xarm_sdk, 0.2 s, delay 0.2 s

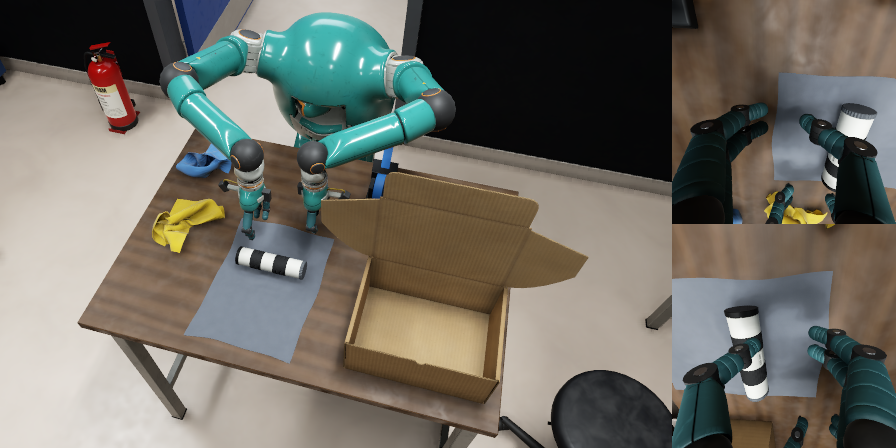R 590 -43 84, 7 0 -100, -100 -1 -7, 53, tips 0 -35 145, 12 35 147, -12 35 147. L 541 103 87, -2 1 -100, 100 0 -2, 34, tips 0 26 145, 12 -25 146, -12 -25 146. Base. Camera 1332 349 1184, -58 -14 -80, -25 97 1
right.set_servo_cartesian([590.4, -43.2, 83.9, -175.8, -0.2, -89.7])
right.set_gripper_position(355)
right.move_thumb(0.0, -35.0, 145.4)
right.move_index(11.5, 34.8, 146.6)
right.move_middle(-11.5, 34.7, 146.5)
left.set_servo_cartesian([541.1, 103.3, 86.7, -178.7, -0.5, 89.8])
left.set_gripper_position(231)
left.move_thumb(0.0, 26.0, 144.7)
left.move_index(11.5, -25.4, 145.9)
left.move_middle(-11.5, -25.4, 145.9)
base.move(0.0, 0.0, 0.0)

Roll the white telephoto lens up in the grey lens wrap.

right.set_servo_cartesian([562.9, -62.1, 54.8, -180.0, -0.2, -89.6])
right.set_gripper_position(255)
right.move_thumb(0.0, -26.6, 145.3)
right.move_index(11.5, 26.7, 146.7)
right.move_middle(-11.5, 26.5, 146.6)
left.set_servo_cartesian([552.3, 91.8, 47.8, -178.3, -0.2, 89.8])
left.set_gripper_position(193)
left.move_thumb(0.0, 24.2, 145.0)
left.move_index(11.5, -23.1, 146.2)
left.move_middle(-11.5, -23.1, 146.2)
base.move(0.0, 0.1, 0.0)
